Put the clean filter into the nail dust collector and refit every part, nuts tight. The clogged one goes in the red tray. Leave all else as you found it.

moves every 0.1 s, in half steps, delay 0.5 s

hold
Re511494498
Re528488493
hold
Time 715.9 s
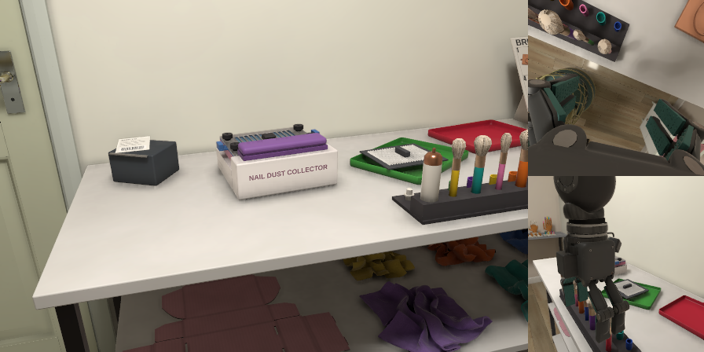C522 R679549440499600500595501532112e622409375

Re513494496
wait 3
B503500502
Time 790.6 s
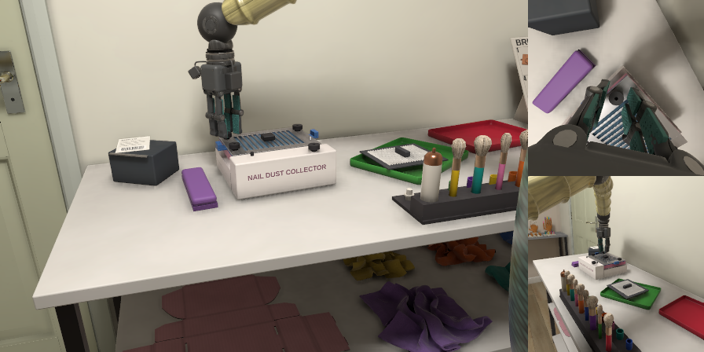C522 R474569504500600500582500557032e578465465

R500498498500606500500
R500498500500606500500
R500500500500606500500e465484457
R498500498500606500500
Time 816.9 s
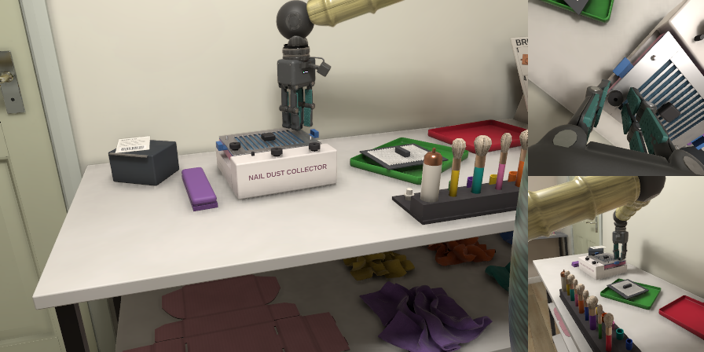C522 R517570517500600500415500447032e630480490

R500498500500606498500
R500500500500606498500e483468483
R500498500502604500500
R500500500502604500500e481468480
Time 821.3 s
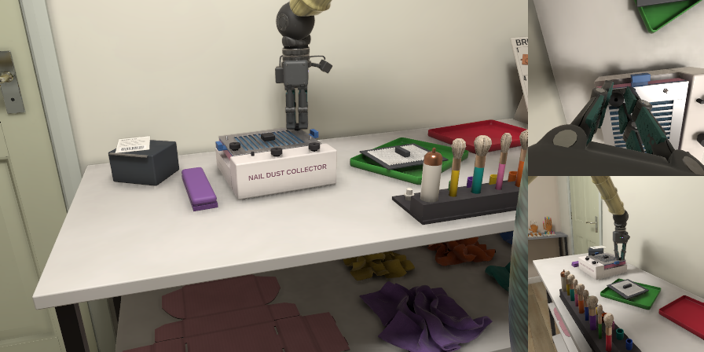C522 R517571517500600500519500402021e582440448

R500498500498396500500
R500498498498394502500
R500498498498394500500e553532546
R500498498498396500500
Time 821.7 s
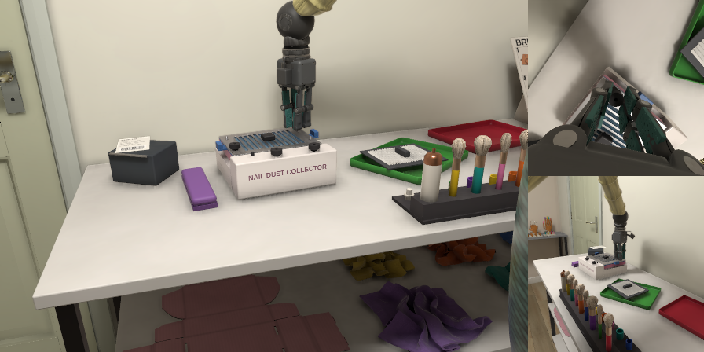C522 R517570517501600500584500446021e594442458

R500498498498396500500
R498498498498396500500e542538538
R498498498498394500500
R500498500498394502500
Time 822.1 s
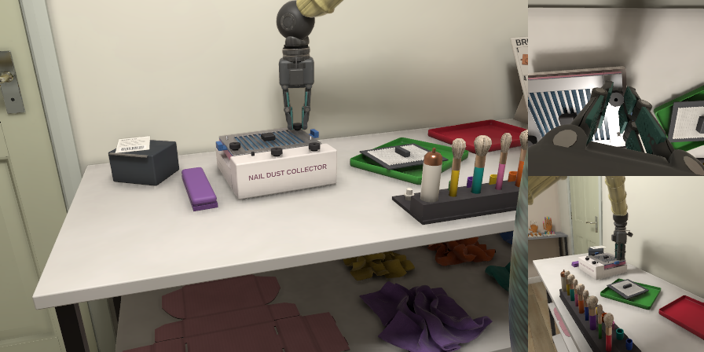C522 R517570517501600501597499524021e606448468

R500498500498396502500e535540531
R498498498500396500500
R498498498500394500500e530538528
R498496498498394500500
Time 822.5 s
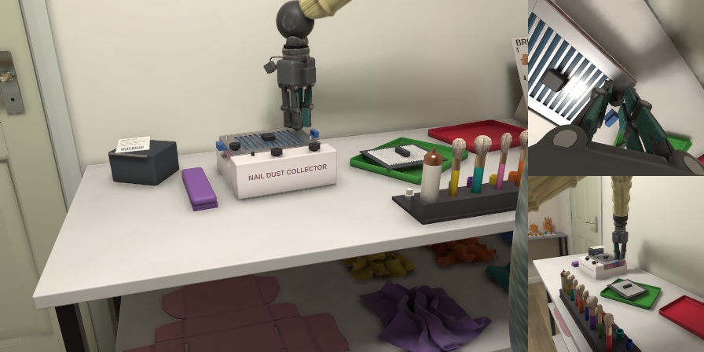C522 R517570517501600500559499581021e614456476

R500496498498394502500
R498496498498394502500e525536521
R498496498498396500500
R500498498500396500500e519536518
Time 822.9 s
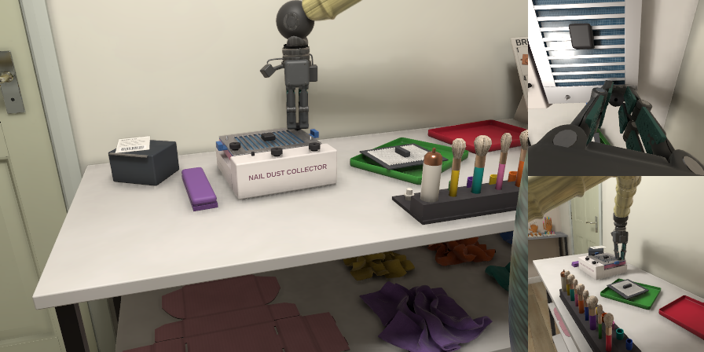C522 R517570517501600501483499598021e621464482

R498496498500394500500
R500500500498394500500
R500500500498394500500e514532515
R500500498498394502500
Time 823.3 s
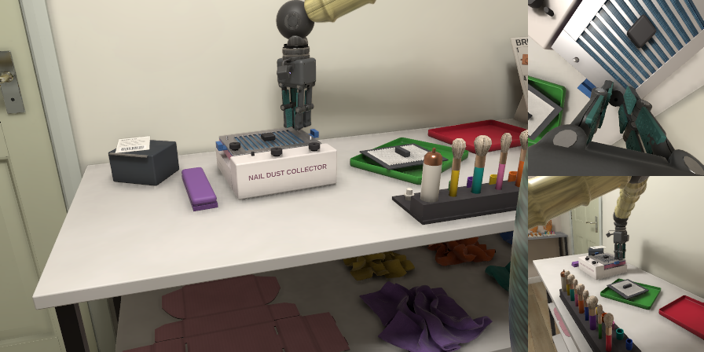C522 R517570517500600500417500556021e625471486

R500500498498396502500e512530512
R498500500500402500500
R498500500500414500500e507522507
R498498500500440500500
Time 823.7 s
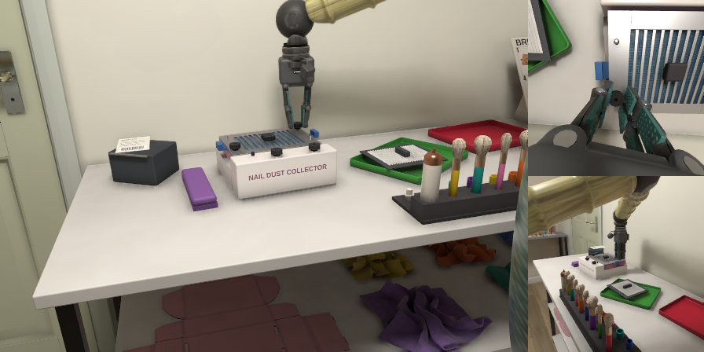C522 R517569517500600500405500468021e629478489

R500500498500474500500
hold
hold
R500488500
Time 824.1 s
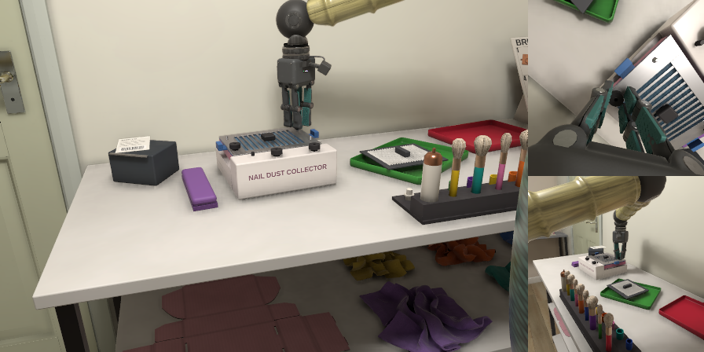C522 R517569517500600500442500418021e631483491

R500476498500506500500
R498472487500528500500e503484494
R498478477500554500500e501478492
R497486471500574500500e498470489
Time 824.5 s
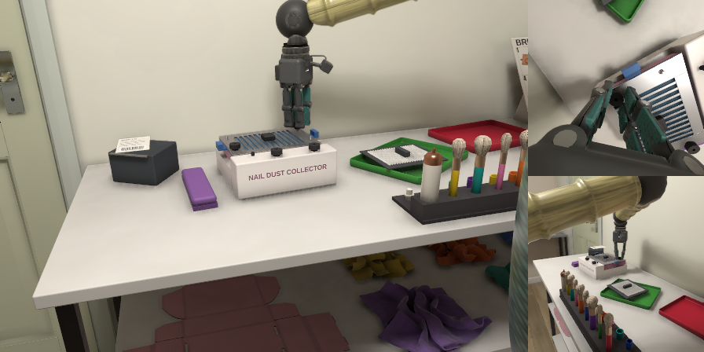C522 R517569517500600500452500412021e631484492

R496494465500588500500e494466487
R497500461500594500500e490464486
R495500460500596500500e489464484
R496500463500596500500e487462481
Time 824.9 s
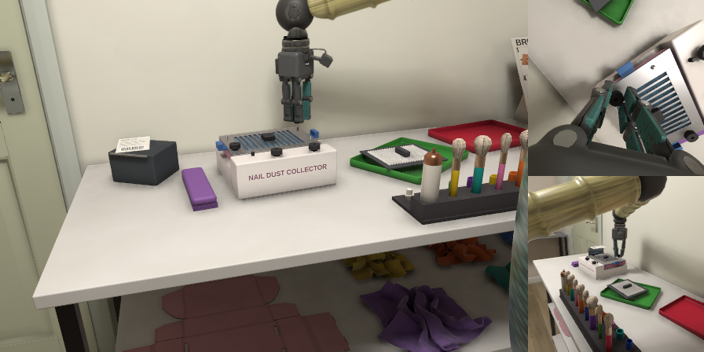C522 R517564514500600500435500424021e631480490

R498500463500596500500e487462481
R496498463500596500500e485460479
R496498463500596500500e480458476
R496500463500594500500e478456474
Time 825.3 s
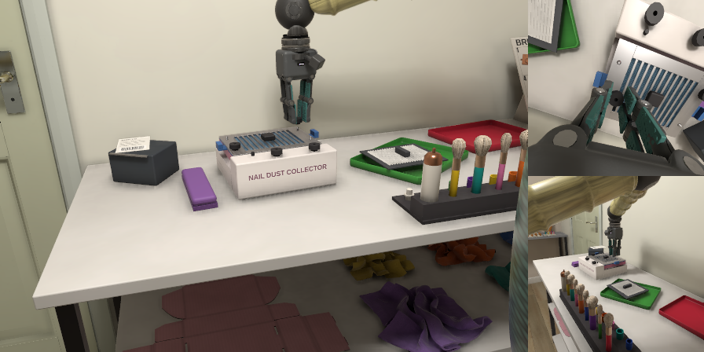C522 R516564506500600500401500484021e630472487

R496498463500594500500e477454471
R496500463498596500500e475454469
R496498463500596500500e472452465
R496498463500596500500e471450460
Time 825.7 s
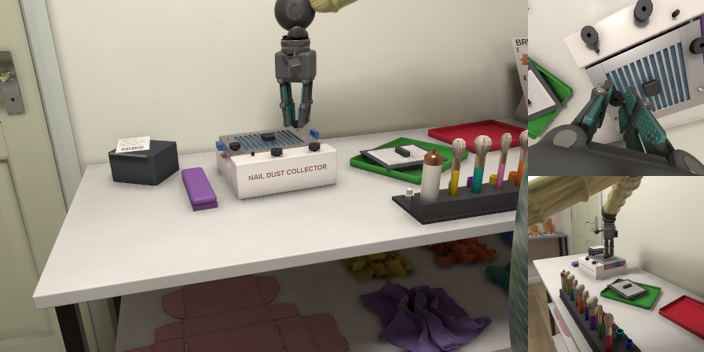C522 R516564498500600500416500554021e626463482

R496498463500596500500e467450458
R496500463500594500500e464450453
R496500463500594500500e460450448
R496498463500596500500e459450444
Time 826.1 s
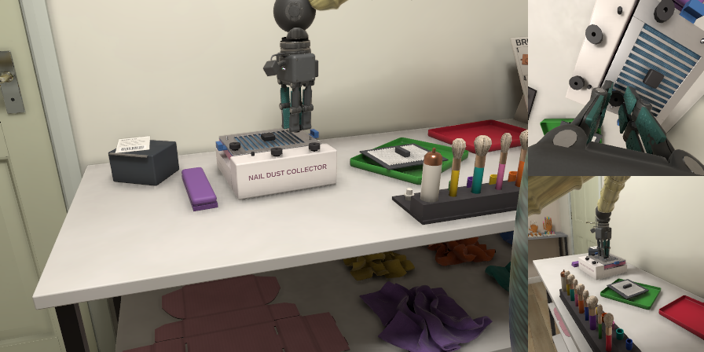C522 R515564489500600500482500598021e621453475

R496498463500596500500
R496502465500592500500
R498508467498584500500
R498518477498556500500e463484467
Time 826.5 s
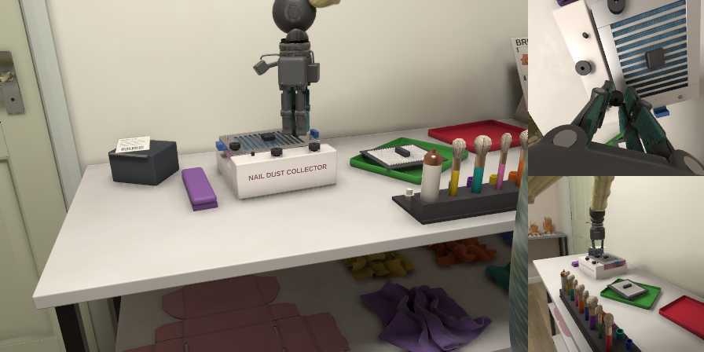C522 R514564481500600500552500585021e613441465

R500526490500526500500e475502490
R500526498500508500500e486508501
R500518500500502500500e491508505
R500508498
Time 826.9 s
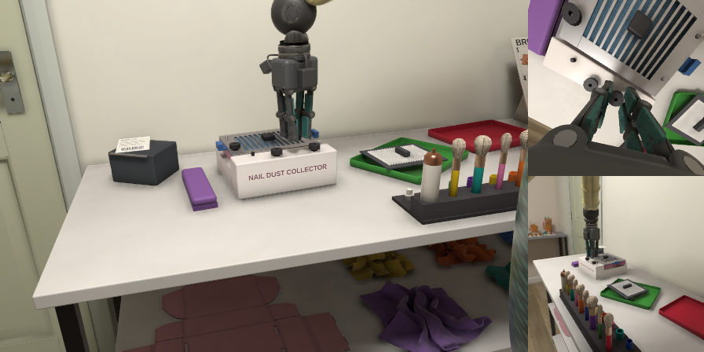C522 R513565474500600500592500540021e603431451

hold
hold
hold
R498500500500500500510
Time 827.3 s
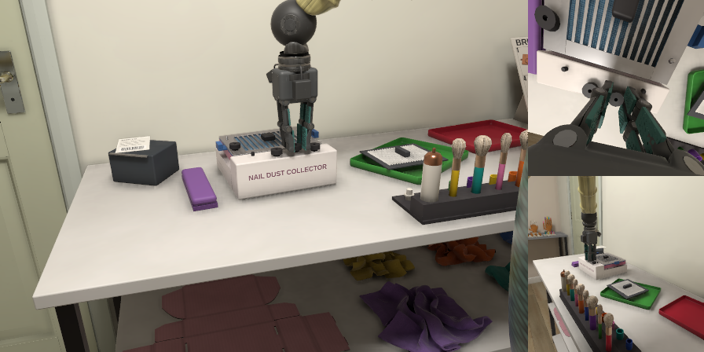C522 R513571473500600500596500529021e599432450

hold
R500500500
hold
R500492500
R500478500
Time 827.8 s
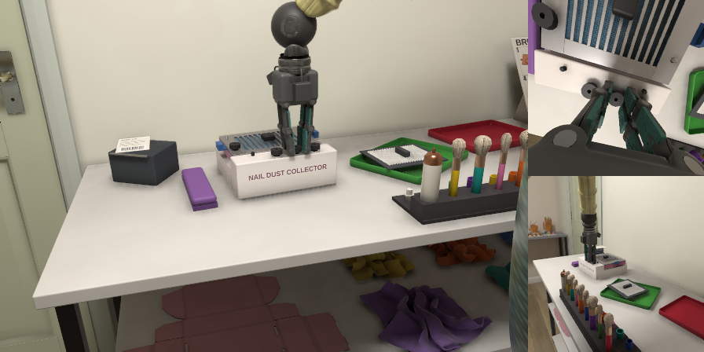C522 R513571473500600500596500529022e599432450

R494468501500512500500
R481466505500536500500
R468474510500562500510e464488463
R455486514500582500500e441494455
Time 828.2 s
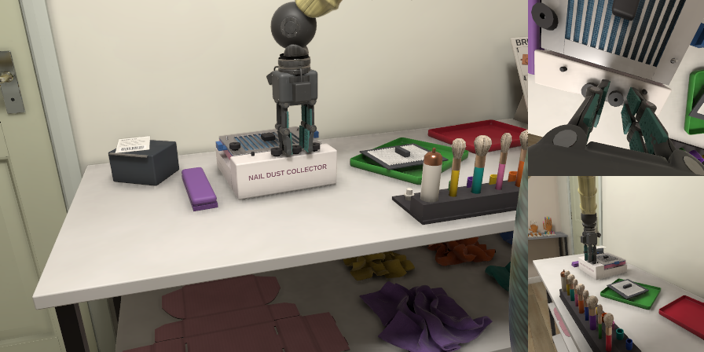C522 R513570473500600500596500529031e599432450

R451496516500594500500e426500448
R449500515500598500500e421504443
R449500515500598500500e423510444
R451500516502598500500e425514444
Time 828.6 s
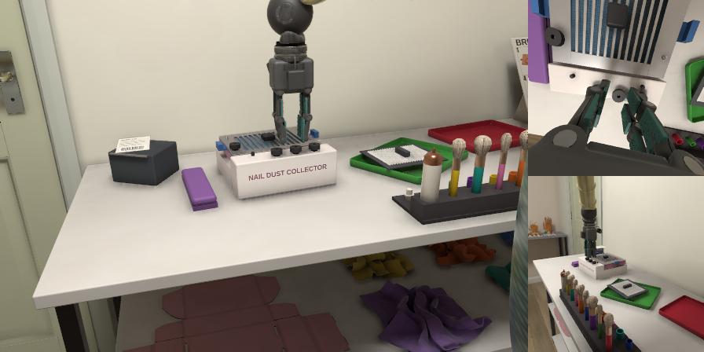C522 R508563474500600500600500495038e596428444

R452500516502596500500e428518447
R453500514502590500500e443520465
R455500512500586500500e461524489
R459502515500584502500e473526503
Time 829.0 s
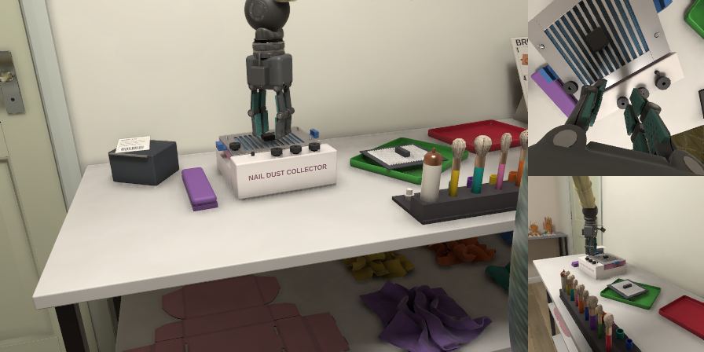C522 R498563477500600499576499435041e579430432

R459504513502582502500e478526508
R470510509502562500500e483522513
R483516505500536500500e486518508
R491512503500516500500e489510502
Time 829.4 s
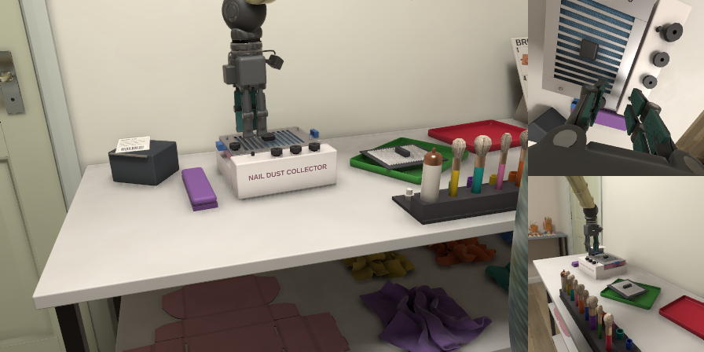C522 R487563481500600499507499400042e566434425

Re496502499
hold
hold
hold
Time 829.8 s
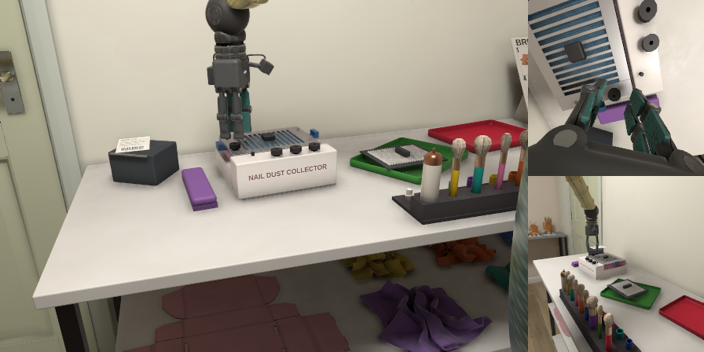C522 R481566483500600500468500405041e562439427

R500510502500500500490
R500520502
R500526502
R500522500
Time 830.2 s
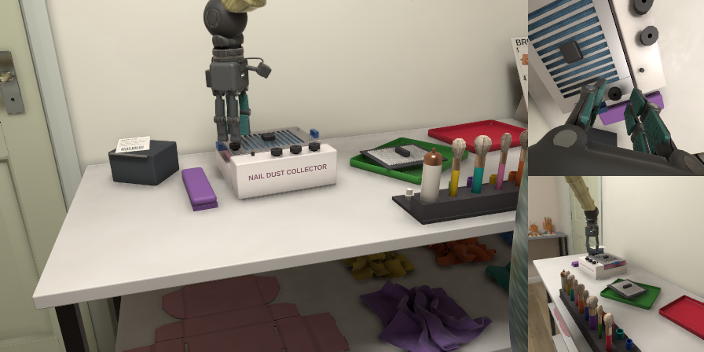C522 R481566483500600500467500405041e562440427

R500512498
hold
hold
R500500500500500502483
